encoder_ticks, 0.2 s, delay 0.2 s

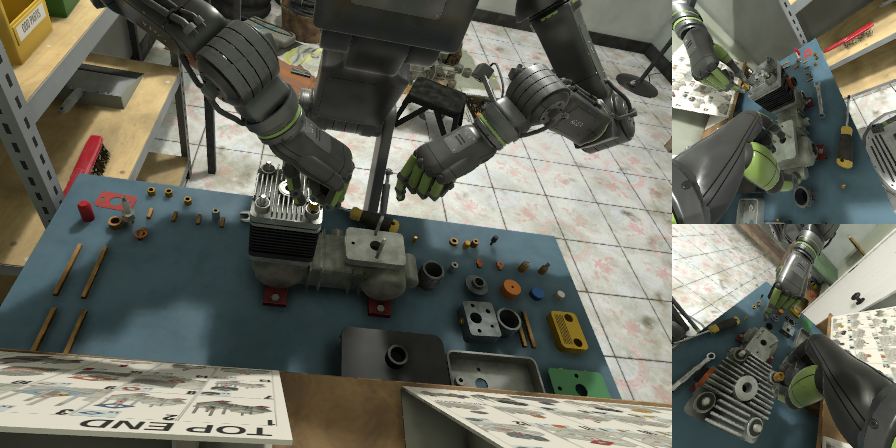R joints 85 44 -89 95 113 -61 -49, 466 -112 228, 0 0 -100, -3 100 0, 10, tips 15 29 124, 15 65 125, 7 42 73, -10 40 66, -21 39 58. L joints 39 40 -46 124 66 -77 -8, 370 73 182, 0 0 -100, -31 95 0, 39, tips 15 -10 124, 15 -84 125, 7 -43 74, -10 -40 66, -21 -39 60. Torso joints 458. Base. Camera 892 -154 662, -66 13 -74, -1 98 18
3017,2554,1036,3127,3333,1351,1493,10,15,29,124,15,65,125,7,42,73,-10,40,66,-21,39,58,2497,2502,1523,3457,2804,1172,1953,39,15,-10,124,15,-84,125,7,-43,74,-10,-40,66,-21,-39,60,458,0,0,2048

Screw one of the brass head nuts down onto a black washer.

3014,2380,1056,2882,3439,1002,968,9,15,28,124,15,64,125,6,43,74,-10,40,66,-22,40,59,2496,2502,1524,3459,2804,1172,1954,39,15,-9,125,15,-84,125,7,-43,74,-10,-40,65,-21,-39,60,458,0,0,2048
